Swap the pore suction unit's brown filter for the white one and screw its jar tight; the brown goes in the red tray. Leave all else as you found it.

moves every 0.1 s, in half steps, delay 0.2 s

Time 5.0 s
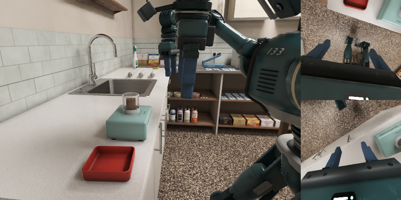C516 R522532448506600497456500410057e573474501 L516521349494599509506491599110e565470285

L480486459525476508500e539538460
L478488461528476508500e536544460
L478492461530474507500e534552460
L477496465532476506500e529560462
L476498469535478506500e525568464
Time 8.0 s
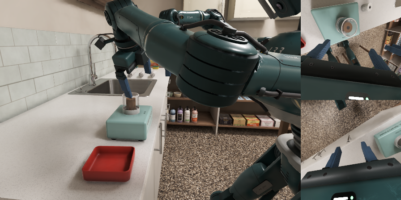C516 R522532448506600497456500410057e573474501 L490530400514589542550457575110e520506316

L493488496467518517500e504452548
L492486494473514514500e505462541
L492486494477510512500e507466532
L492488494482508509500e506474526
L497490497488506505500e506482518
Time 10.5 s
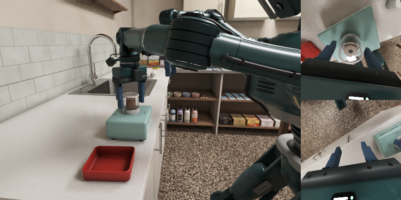C516 R522532448506600497456500410057e573474501 L483550407501600500572500570075e518500341

L500500500500500500460
L502500501500502500490
L502500501500502500490
L502500501500500500490
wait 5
L502500501500476500500
L502500501500446500500
L500500500500416500500e502490501
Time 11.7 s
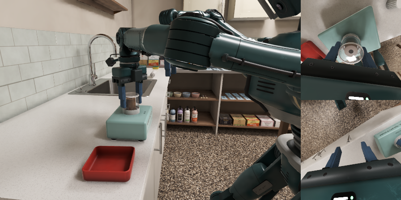C516 R522532448506600497456500410057e573474501 L483550407500600500572500570057e518500341

L500500500499398502500
L500500500499392502500
L500500500497392500500
L498500499497392500500
L500500497497392500500e505482504
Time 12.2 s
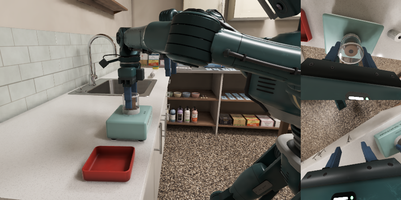C516 R522532448506600497456500410057e573474501 L483550408500600501507499600057e519498341

L500500497497392500500
L500500497496392499500
L501500496497392497500
L501500496497392497500
L502500494497392497500
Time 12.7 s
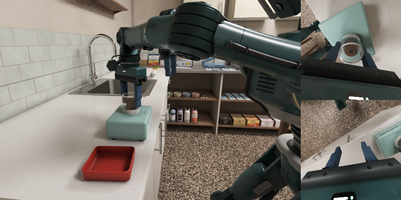C516 R522532448506600497456500410057e573474501 L483549408500600501421499562057e519495342

L502500494497392497500e506482508
L502500494497392497500
L505500494497392497500
L505500494498394496500
L505500494498396496500
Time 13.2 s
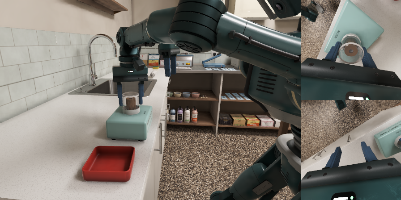C516 R522532448506600497456500410057e573474501 L482549408499600501405499469057e521491343

L507500495498410496500
L507500495498428496500
L507500495498458496500
hold
hold
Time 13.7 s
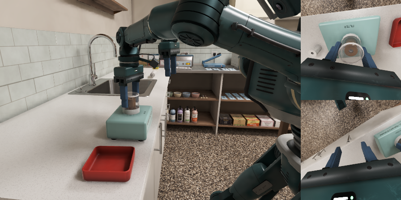C516 R522532448506600497456500410057e573474501 L482549408499600500460500408057e522488344

hold
L508500496500502497511
hold
hold
L500500500500500497500
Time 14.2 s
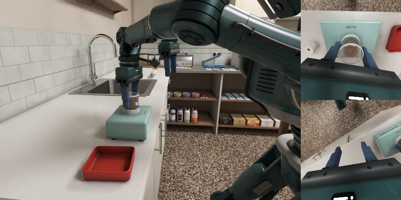C516 R522532448506600497456500410057e573474501 L483549407499600500466500406065e522488344

L499500502500512497500
L500500500500534500500
L500500500502560501500
L500500500502580501500e497504497
L499500502500590500500
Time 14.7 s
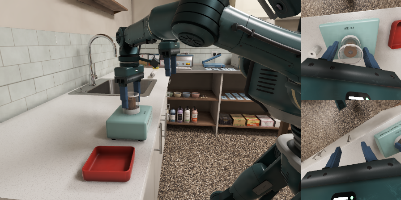C516 R522532448506600497456500410057e573474501 L483549407500600500451500413068e522489344

L499500502500596500500
L499500502500596500500
L500500500501594498500
L500500500500588500500
L500500500500572500500
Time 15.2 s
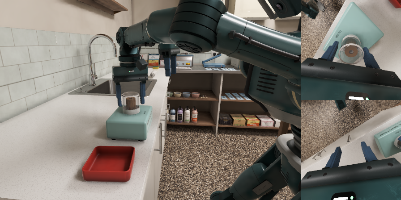C516 R522532448506600497456500410057e573474501 L483549408500600500403500477068e521492343

L499500502500548500500
L500500500500522500500
L500500500500506500500
L500500500
L500500500500500500460
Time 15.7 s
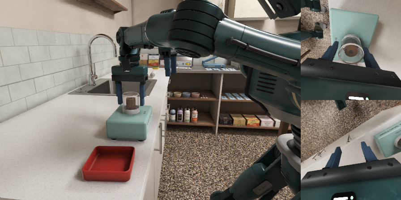C516 R522532448506600497456500410057e573474501 L483549408500600500403500524068e520494343

L502502501500500500460
L500500500500498500460
L501500498500498500460
L501500498500500500490
L501500498500500500490
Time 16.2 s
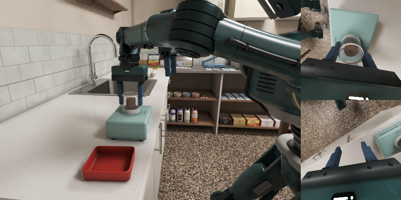C516 R522532448506600497456500410057e573474501 L482549408500600500403500523057e520494342

L501500498500486500490
L501500498500462500500
L501500498500434500500e505486504
L501500498500410500500
L501500498500396500500
L501500498500392500500
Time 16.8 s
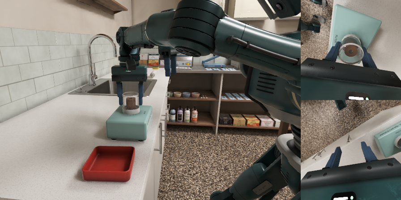C516 R522532448506600497456500410057e573474501 L482549408500600500400500498057e520493343

L503500500500392500500
L503500500500392500500
L503500500500390500500
L503500500498392499500e509480508
L503500500498392499500
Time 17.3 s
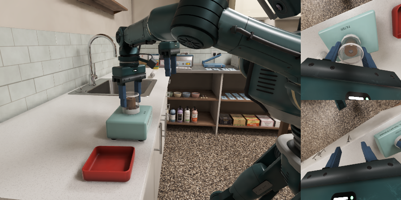C516 R522532448506600497456500410057e573474501 L482549408500600500444500417057e522489344

L503500500498392499500
L503500500498392499500
L503500500498392499500
L503500500498392499500
L503500500498392499500
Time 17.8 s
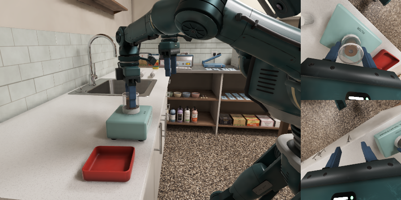C516 R522532448506600497456500410057e573474501 L482549408499600501537501407057e524485345

L503500500498392499500e513478516
L503500500498392499500
L501500498498402499500
L501500498498418499500
L501500498498446499500
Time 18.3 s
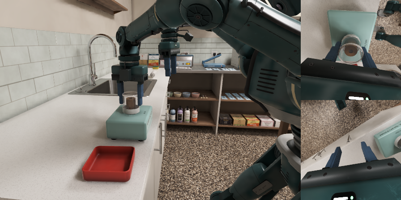C516 R522532448506600497456500410057e573474501 L482549408499600501598501479057e526480348

L501500498498474499500
hold
hold
L501500498500502497512
hold
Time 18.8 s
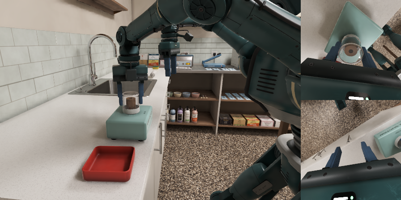C516 R522532448506600497456500410057e573474501 L482549408499600501598501521057e528478349

L500500500
hold
L500500500500504500500
L500500500500526500500
L500500500500552500500
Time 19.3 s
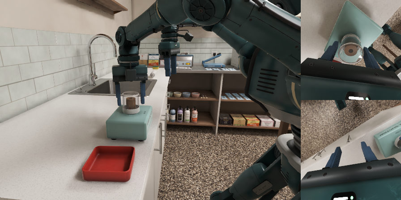C516 R522532448506600497456500410057e573474501 L483549408500600500598500521069e528478349

L500500500500580500500
L500500500500596500500
L500500500502604501500
L500500500502608501500
L500500500500608500500
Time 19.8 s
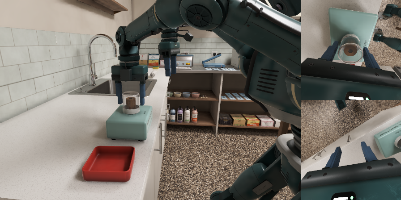C516 R522532448506600497456500410057e573474501 L483549408500600500595500468069e526481348

L499500502500606500500e493514496
L499500502500606500500
L500500500500608500500
L500500500500610500500
L500500500501608498500
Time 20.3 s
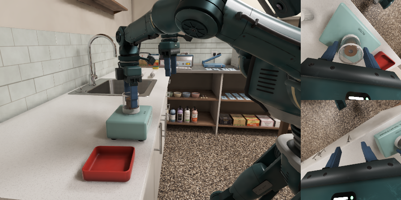C516 R522532448506600497456500410057e573474501 L482549408500600500527500404069e523485345

L502500501501608498500
L500500500500606500500
L500500500502606501500e497508495
L500502500500608500500
L500500500500608500500
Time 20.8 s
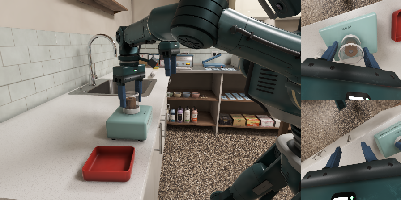C516 R522532448506600497456500410057e573474501 L483549408500600500434500425069e521490343

L500500500501608498500
L500500500501606498500
L500500500500606500500
L500500500500608500500
L500500500500608500500e498506499
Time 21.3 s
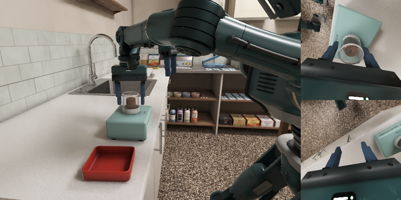C516 R522532448506600497456500410057e573474501 L482549407500600500401500512069e520494342

L500500500500608500500
L502500501500606500500
L500500500501608498500
L500500500501608498500
L500500500500608500500
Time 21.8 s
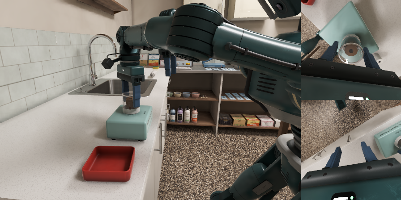C516 R522532448506600497456500410057e573474501 L483549408500600500455500589069e519496342

L500500500500604500500
L500500500500588500500
L500500500500570500500e500500500
L500500500500540500500
hold
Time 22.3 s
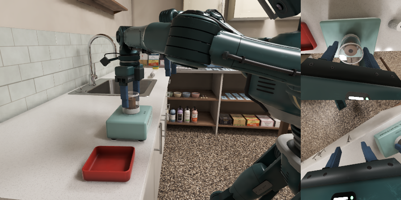C516 R522532448506600497456500410057e573474501 L483549408500600500545500589069e518499342

hold
L500500500500500500460
L500500500500500500460
L500500500500500500460
L500500500500500500460
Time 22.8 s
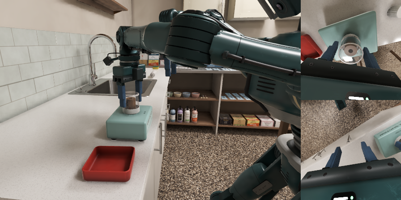C516 R522532448506600497456500410057e573474501 L483549408500600500560500580066e518499342

L502500501500496500490
R500500500498506499500 L502500501500472500490
R500500497497514497500 L502500501500446500490
R498500496495524496500 L502500501500420500500
R498500496495532493500 L500500500500400500500
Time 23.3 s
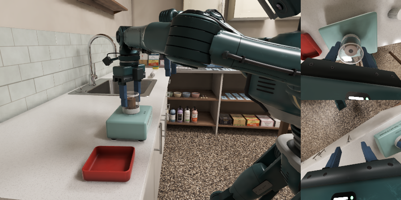C516 R522532448506600497454500411057e573474501 L482549407500600500553500585057e518499342

R498500496495536493500 L500500500500392500500
R498500493494536492500 L500500500500390500500e504484501
R498500493494536492500e503494497 L500500500500390500500
R497500495494538492500 L500500500500390500500
R495498493494538495500 L500500500499388502500
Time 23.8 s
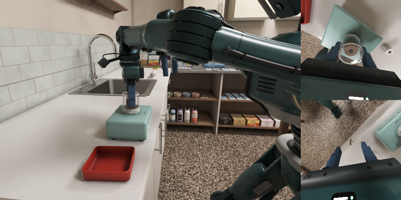C516 R521532447510599490432499427057e573474501 L483549408500600500470500595057e519497342

R495500493493536496500 L500500500498390499500
R496500492491536498500 L501500498498390499500
R497500495491536498500 L501500498498390499500
R495500493491536495500 L501500498498390499500
R495498493491538495500e512494505 L501500498498390499500e506482508
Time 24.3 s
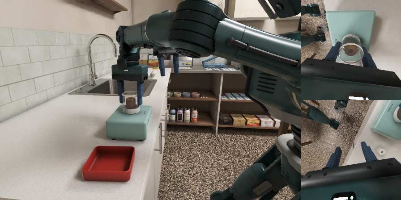C516 R520532445510597480411499454057e574474502 L482548408500600501403499526057e520494342

R495498493491538498500 L501500498498390499500
R495498493492536501500 L501500498498390499500
R494500495490536499500 L501500498498390499500
R492498494490536499500 L503500500498390499500
R492498494492536501500 L503500500498390499500
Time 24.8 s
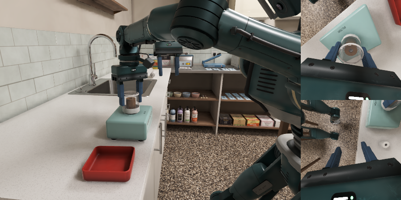C516 R519532443504595470401500487057e577473504 L482548408499600501426500433057e521490343

R494500495492536501500 L503500500500390497500
R494500495492538501500e516508516 L503500500500390497500e509480511
R494498495490538502500 L503500500500390497500
R492498494490536502500 L503500500500390497500
R491498495492536504500e517502511 L503500500500390497500
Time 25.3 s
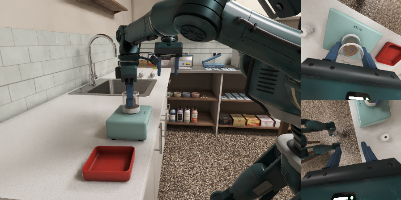C516 R517531442492592463402500520057e581474507 L482548408499600500516501401057e523486345

R493498496493536505500e515506513 L503500500500390497500
R491498498492536506500 L503500500498390499500
R491498498490536505500e515500507 L503500500498390499500
R493498496492534504500e509502508 L503498500498394499500
R494498498495528503500e507500504 L503498500498408499500
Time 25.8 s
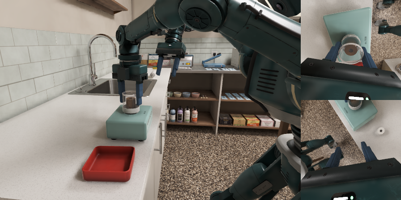C516 R515531440476589461414499552057e586475510 L482548408499600500592501461057e526481347

R496500499496518502500 L501496498498428499500
R497500500499508502500 L500496500500458500500
R500500500
hold
R500500500500500500500
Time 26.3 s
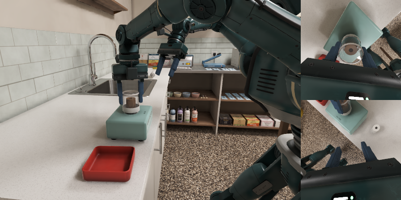C516 R514531440466586463427500568057e587474510 L482547408500600500595500531057e528477350

L500496500
L500478500
L500456500
L498430499
R500500497500502500500 L496418492
R487502484499508502500 L486428464500506500500
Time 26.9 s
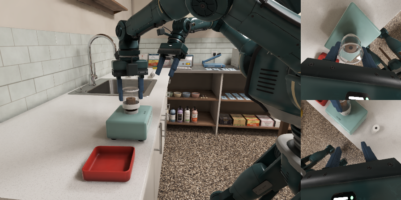C516 R514531440465586463427500569057e587474510 L483543408500600500595500532057e529476350

R472506468497514503500 L473448436501512498500
R451510446496522505500 L462474408501514498500
R436510430495530506500 L460492398498516499500
R428510421495534506500 L458500394497518500500e491516433
R426510417496536507500e436466393 L458500394500518500500e490520434
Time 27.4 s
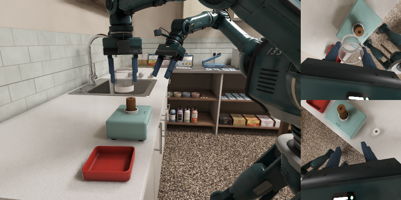C516 R508532434460585465434500575057e582470504 L478527396500600501597500525057e531472342

R428510418495534509500e442474389 L458500394500518500500e492526435
R433510425495532509500 L457500396500518500500e491530443
R447506442496526507500 L459500397500516500500e495526454
R464504459498518506500 L459498397499516502500
R483502480497510503500 L460498398499516502500
